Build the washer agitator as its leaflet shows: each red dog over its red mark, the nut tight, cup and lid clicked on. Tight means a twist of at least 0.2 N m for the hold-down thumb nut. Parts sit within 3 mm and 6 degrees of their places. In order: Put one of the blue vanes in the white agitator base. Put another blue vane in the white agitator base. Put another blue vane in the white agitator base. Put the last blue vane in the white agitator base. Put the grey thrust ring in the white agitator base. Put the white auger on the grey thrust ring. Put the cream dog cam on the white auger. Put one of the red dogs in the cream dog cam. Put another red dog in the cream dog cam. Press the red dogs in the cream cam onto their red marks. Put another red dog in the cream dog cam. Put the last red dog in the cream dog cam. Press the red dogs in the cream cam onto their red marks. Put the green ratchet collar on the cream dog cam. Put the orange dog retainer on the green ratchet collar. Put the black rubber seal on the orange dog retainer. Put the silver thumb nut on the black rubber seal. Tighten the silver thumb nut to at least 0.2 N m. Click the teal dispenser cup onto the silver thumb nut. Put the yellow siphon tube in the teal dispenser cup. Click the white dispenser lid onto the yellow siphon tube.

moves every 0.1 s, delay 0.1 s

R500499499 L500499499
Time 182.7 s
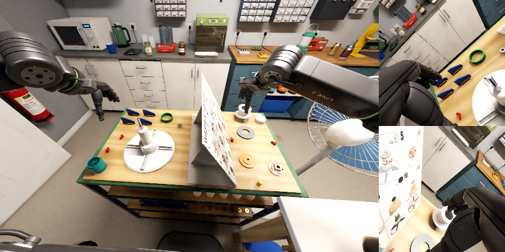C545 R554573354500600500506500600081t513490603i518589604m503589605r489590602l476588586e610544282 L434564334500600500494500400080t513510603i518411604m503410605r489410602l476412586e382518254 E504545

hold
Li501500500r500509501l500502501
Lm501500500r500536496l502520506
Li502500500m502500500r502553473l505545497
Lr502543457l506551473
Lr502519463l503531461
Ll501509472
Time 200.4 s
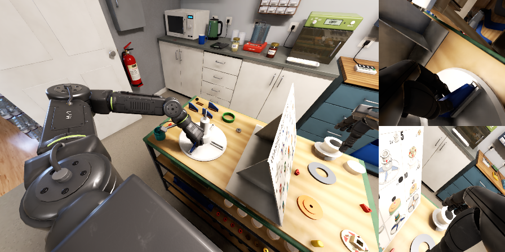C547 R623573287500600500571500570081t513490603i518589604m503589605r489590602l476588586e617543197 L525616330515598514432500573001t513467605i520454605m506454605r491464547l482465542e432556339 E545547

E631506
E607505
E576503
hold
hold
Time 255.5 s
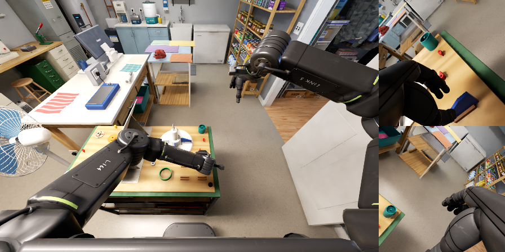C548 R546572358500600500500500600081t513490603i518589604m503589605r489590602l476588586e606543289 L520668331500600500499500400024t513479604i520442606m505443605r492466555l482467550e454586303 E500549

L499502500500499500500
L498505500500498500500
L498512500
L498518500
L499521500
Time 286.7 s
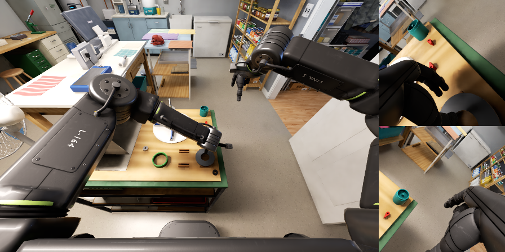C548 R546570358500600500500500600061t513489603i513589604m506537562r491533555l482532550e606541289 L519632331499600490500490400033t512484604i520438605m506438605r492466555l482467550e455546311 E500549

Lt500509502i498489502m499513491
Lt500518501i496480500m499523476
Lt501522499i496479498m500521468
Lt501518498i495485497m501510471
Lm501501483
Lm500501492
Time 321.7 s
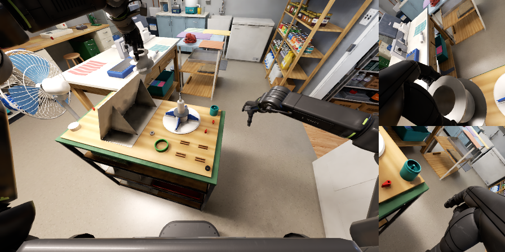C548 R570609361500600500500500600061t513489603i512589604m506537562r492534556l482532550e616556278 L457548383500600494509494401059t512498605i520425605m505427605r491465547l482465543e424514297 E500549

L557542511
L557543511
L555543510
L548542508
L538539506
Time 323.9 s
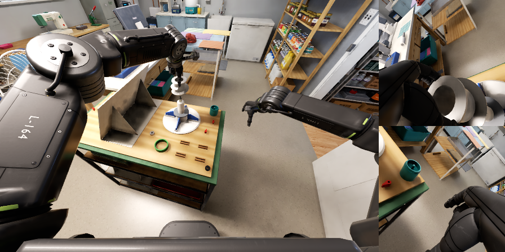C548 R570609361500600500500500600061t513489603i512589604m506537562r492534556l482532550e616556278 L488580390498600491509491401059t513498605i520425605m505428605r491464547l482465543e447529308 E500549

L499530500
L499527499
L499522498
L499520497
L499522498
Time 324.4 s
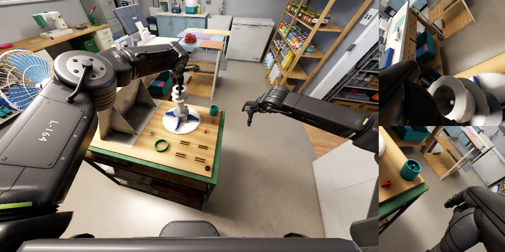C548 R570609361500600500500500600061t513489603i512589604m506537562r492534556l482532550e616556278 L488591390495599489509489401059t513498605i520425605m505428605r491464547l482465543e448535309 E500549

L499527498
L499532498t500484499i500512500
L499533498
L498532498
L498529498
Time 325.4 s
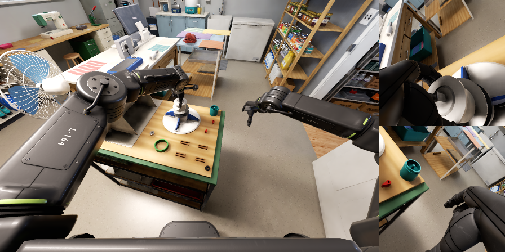C548 R570609361500600500500500600061t513489603i512589604m506537562r492534556l482532550e616556277 L488610390495599489509490401058t512498604i521426605m505428605r491464547l482465543e449546311 E500549

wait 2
Lt501492501i499505501m500502500
Lt499500500i500500501m500499500
Lt500501500i500499500
Lt500501500i500499500m500498500
Lt500501500i500499499m500497500
Lt500502500i500498500m500497500
Lt501507500i500490500m500490500r500500501l500502502
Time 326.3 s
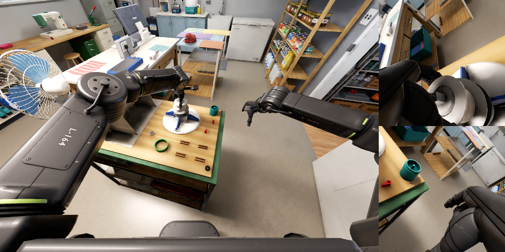C548 R570609361500600500500500600061t513489603i512589604m506537562r492534556l482532550e616556278 L488610390495599489509490401065t512502604i521423605m505425605r491464547l482465543e449546311 E500549

Lt501509499i499489500m500487500r500503503l500501502
Lt501505499m500490500r500502505l500502505
Lr500501503
Lr500500502l500500503
Lr500500502l501500501
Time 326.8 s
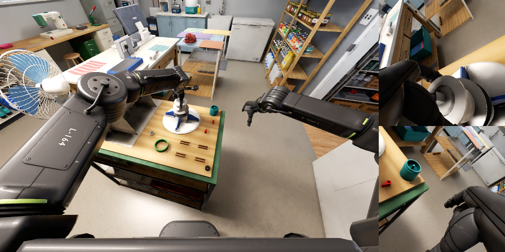C548 R570609361500600500500500600061t513489603i512589604m506537562r492534556l482532550e616556278 L488610390495599489509490401080t513509603i520412605m505413605r491466553l482467549e449546311 E500549

Ll501500501
Lr500500502l501500501
L499498498r500500502l500500501
L499495498l500500501
L499487498
L499477498
L499476498
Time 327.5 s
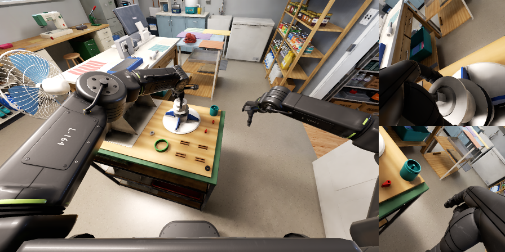C548 R570609361500600500500500600061t513489603i512589604m506537562r492534556l482532550e616556277 L488607390495599489509490401080t513509603i520412605m505413605r491466555l482467550e448544311 E500549

L498482498
hold
hold
hold
hold
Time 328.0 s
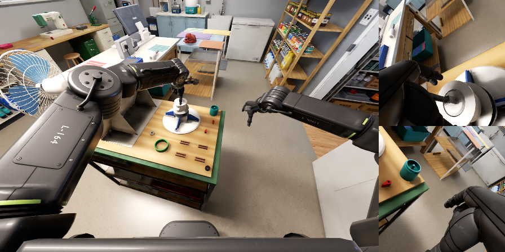C548 R570609361500600500500500600061t513489603i512589604m506537562r492534556l482532550e616556278 L488603390495599489509490401080t513509603i520412605m505413605r491466555l482467550e448542310 E500549

L482484495500497500500t500490501i500505500m500506500
L465468492501494500500t500485501i500511500m500511500
L451456490501491500500t500485501i500512500m500512500
L446452488501490499500t500488500i500512500m500512500e458467487
L445451487501490499500t500494500i500511500m500512500e460467484
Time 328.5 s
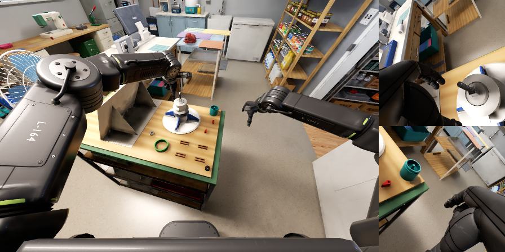C548 R570609361500600500500500600061t513489603i512589604m506537562r492534556l482532550e616556278 L475592388496599490517491402054t513493605i520427605m505426605r491466555l482467550e436533308 E500549

L446450487501490499500t500494500i500505500m500505500
L445450487501490500500t500499500
L445451488500490500500t500491499i500503500m500503499l500500499
L444454487500490500500t500499500i500502500m500502500l501500500
L441459487500490500500t500494500i500504500m500504500
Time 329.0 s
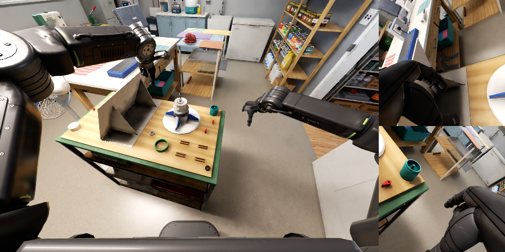C548 R570609361500600500500500600061t513489603i512589604m506537562r492534556l482532550e616556278 L451570383498600491532492406038t513485604i520434605m505434605r491466555l482467550e421522300 E500549

L437470486501490500500t500503500i500501500m500501500e468488479
L433481486501490500500t500502500e466493478
L430491485501490500500i500499500m500499500e465498477
L429496485501490500500e465503477
L428498484501490500500e466506477
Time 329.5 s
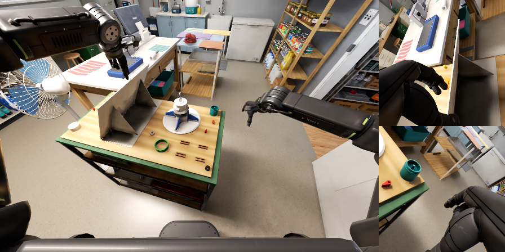C548 R570609361500600500500500600061t513489603i512589604m506537562r492534556l482532550e617556278 L427564379500600493543494410039t513486604i520435605m505434605r491466555l483467550e406519290 E500549

L428499484501490500500e469508478
L428499484501490501500e472508478
L429501484501490501500e475509480
L431505485501490501500e477512482
L434513486501490500500e479515484
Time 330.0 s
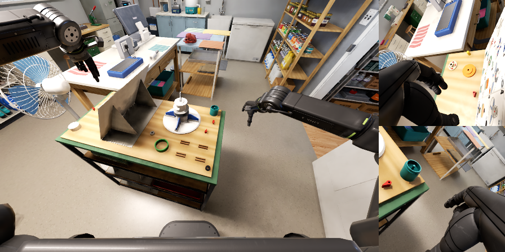C548 R570609361500600500500500600061t513489603i512589604m506537562r492534556l482532550e617556278 L399565373501600495555495417039t513487604i520435605m505434605r491466555l483467550e394523281 E500549

L442527487502490500500e481517487
L449540488502490501500e482524490
L454550489501490501500e484529493
L457556490501490501500e486533496
L458558490501490501500e489532497
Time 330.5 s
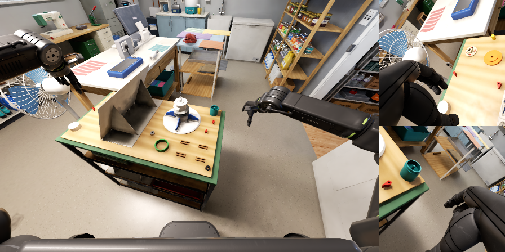C548 R570609361500600500500500600061t513489603i512589604m506537562r492534556l482532550e617556278 L378580369501600496566496425039t513487604i520434605m505434605r491466555l483467550e387533277 E500549

L458558490502490501500
L458558490502490501500
L459558490502490501500
L459558490502490501500
L459558490502490501500
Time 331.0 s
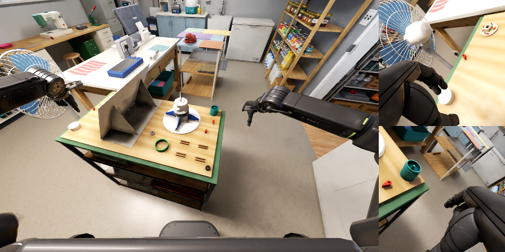C548 R570609361500600500500500600061t513489603i512589604m506537562r492534556l482532550e617556278 L360604366501600498576498435040t513487604i520434605m505434605r491466555l483467550e384544276 E500549

L459559490502490501500
L461555490502490501500
L472540492
hold
L495507498
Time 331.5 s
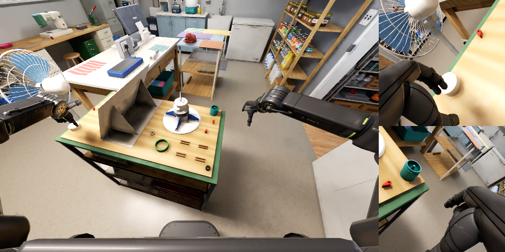C548 R570609361500600500500500600061t513489603i512589604m506537562r492534556l482532550e617556278 L347624362500600500583499444040t513487604i520434605m505434605r491466555l483467550e386554280 E500549

hold
hold
hold
B500502498
B500509492
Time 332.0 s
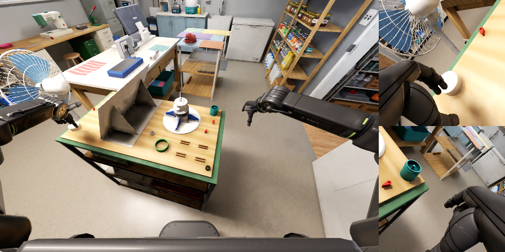C548 R570609361500600500500500600061t513489603i512589604m506537562r492534556l482532550e617556278 L346624363500600500583500444040t513487604i520434605m505434605r491466555l483467550e386555280 E500549

B500518484
B501528477
B501536470
B502544462
R498499499 B502550456
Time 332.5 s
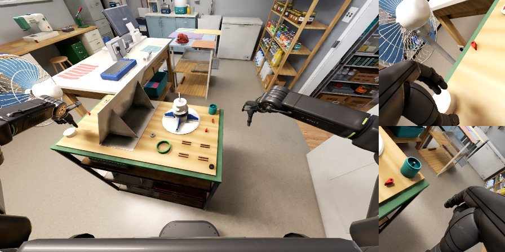C548 R570609361500600500500500600061t513489603i512589604m506537562r492534556l482532550e618556280 L346624363500600500583500444040t513487604i520434605m505434605r491466555l483467550e388555279 E500549

B503556452
B503559449
B503562447
B503563447
B504562447
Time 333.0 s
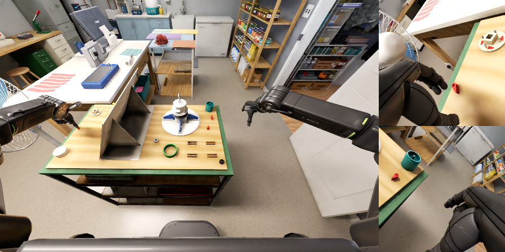C548 R570609361500600500500500600061t513489603i512589604m506537562r492534556l482532550e617556278 L346624363500600500583500444040t513487604i520434605m505434605r491466555l483467550e387555281 E500549

B504559449
B503556452
B502551456
B502544461
B501537468
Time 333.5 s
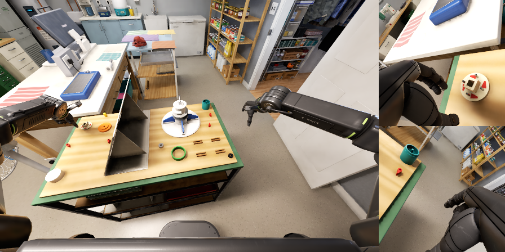C548 R570609361500600500500500600061t513489603i512589604m506537562r492534556l482532550e618556278 L347624363500600500583500444040t513487604i520434605m505434605r491466555l483467550e388555281 E500549

B501529476
B500519484
B500509492
hold
hold
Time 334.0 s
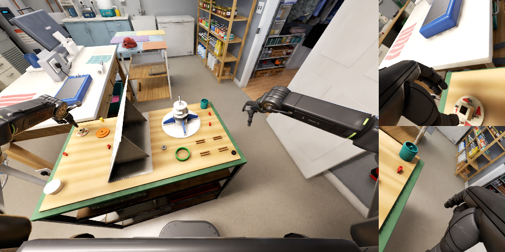C548 R570609361500600500500500600061t513489603i512589604m506537562r492534556l482532550e618556278 L347624363500600500583500444040t513487604i520434605m505434605r491466555l483467550e387554280 E500549

hold
hold
R499499499 L499502499
L498512499
L497521499
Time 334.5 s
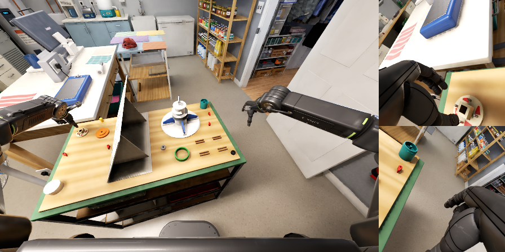C548 R570609361500600500500500600061t513489603i512589604m506537562r492534556l482532550e617556278 L346625363500600500583500444040t513487604i520434605m505434605r491466555l483467550e387555281 E500549

L498520498
hold
hold
hold
hold
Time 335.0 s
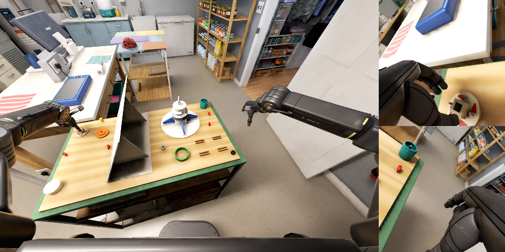C548 R570609361500600500500500600061t513489603i512589604m506537562r492534556l482532550e617556278 L345630363500600500583500444040t513487604i520434605m505434605r491466555l483467550e388559283 E500549

hold
hold
L501499499
L502499500
hold
L502498499
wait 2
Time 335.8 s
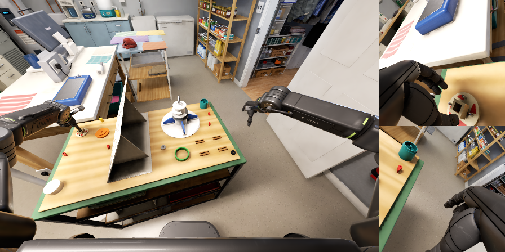C548 R570609361500600500500500600061t513489603i512589604m506537562r492534556l482532550e617556278 L346630363500600500583500444040t513487604i520434605m505434605r491466555l483467550e389559283 E500549

hold
L500501498500499500500
L500505498
L500512498
L501518498
L501520498
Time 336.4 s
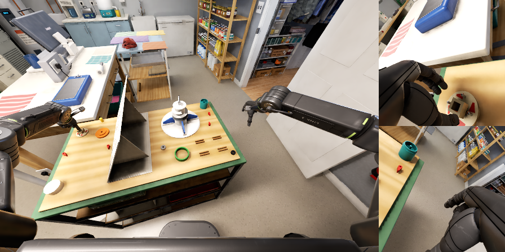C548 R570609361500600500500500600061t513489603i512589604m506537562r492534556l482532550e617556278 L345634363500600500584500445040t513487604i520434605m505434605r491466555l483467550e390561284 E500549

L501518498
L501512498500500500500
hold
hold
L501500498
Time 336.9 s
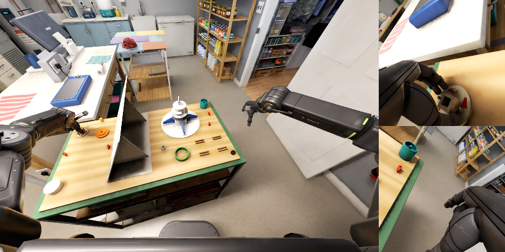C548 R570609361500600500500500600061t513489603i512589604m506537562r492534556l482532550e617556278 L345639363500600500584500445040t513487604i520434605m505434605r491466555l483467550e392565285 E500549

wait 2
Lt500495500i500505500m500505500
hold
Lt500495500i500505500
Lt500499500i500505500
Lt500501500i500505500m500499500
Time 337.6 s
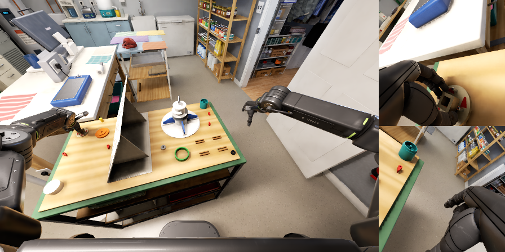C548 R570609361500600500500500600061t513489603i512589604m506537562r492534556l482532550e617556278 L345639363500600500584500445031t513483605i520440605m505438605r491466555l483467550e392565285 E500549

Li500505500
Li500505500m500499500
Li500505500
Li500506500
Li500506500
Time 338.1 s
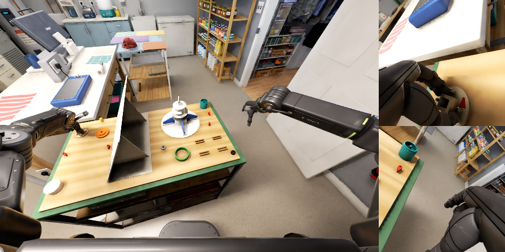C548 R570609361500600500500500600061t513489603i512589604m506537562r492534556l482532550e617556278 L345639363500600500584500445029t513484605i520447606m505437605r491466555l483467550e392565285 E500549

L502496499i500506500
L506485498500502500500i500507500
L512472497500504500500t500494500i499503499m500502500
L521457494500507500500t501488498i499504497m500504499r500500498l500500498e478463478
L529448492500510500500t501483496i498506496m500506498
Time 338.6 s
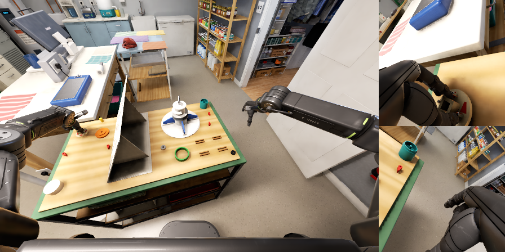C548 R570609361500600500500500600061t513489603i512589604m506537562r492534556l482532550e617556278 L348634362500600500582500443025t512484605i520453606m505438605r491466555l483467550e388558281 E500549

L536442490500512500500t502484496i498508496m500506498r500500497l500500498
L539440490500513499500i498511496m500505499l501500498
L540439490500514499500i498512495r500500498
L540439491500514499500t503485496i497514495m499504499r500500498l500500498
L539439491499514500500i497514495m499504499r500500498l500500498
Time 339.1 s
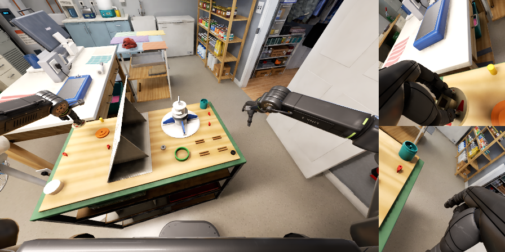C548 R570609361500600500500500600061t513489603i512589604m506537562r492534556l482532550e617556278 L361611359500600500572500430017t512478604i521452605m506444603r492466552l483467547e379547268 E500549

L540438491499514500500t503484496r500500498
L540438490499514499500t503483495i497514495m500504499r500500498l500499498e496483486
L540438490500514499500t504482495i496512496r500499498
L540438490500514499500
L540439490499514500500
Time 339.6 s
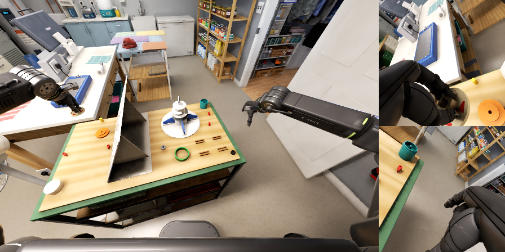C548 R570609361500600500500500600061t513489603i512589604m506537562r492534556l482532550e617556278 L377587356500600500557500418016t512478604i521453606m505446603r492466548l482466544e377541261 E500549

L540439491499514500500t504482495i496514495m500505499r500499499l500499499
L541442491499514500500
L546451494499514499500
L553462498499515499500e510481513
L561477502500515500500e513478517
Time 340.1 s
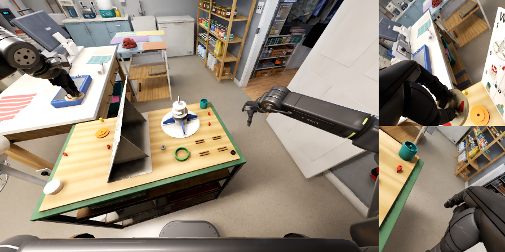C548 R570609361500600500500500600061t513489603i512589604m506537562r492534556l482532550e617556278 L394565354500600500541500409016t512478604i519453607m505446604r492465547l482465543e378535262 E500549

L566487506500514500500r499499499e517475521
L569495508500514500500e519476523
L571498509500514499500
L571499508500514499500
L571500509500514499500
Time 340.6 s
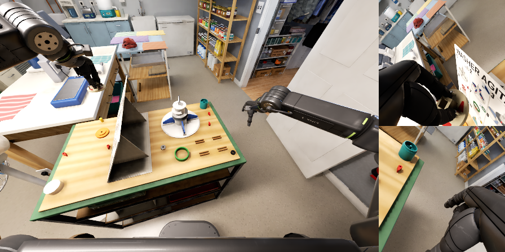C548 R570609361500600500500500600061t513489603i512589604m506537562r492534556l482532550e617556278 L420561357500600500522500402016t512478604i519453607m505446604r491464547l482465543e386526271 E500549

L571500509500514499500e530484532
L571502510500514499500
L568507514500513499500
L564514518500514499500
L560522524500514499500
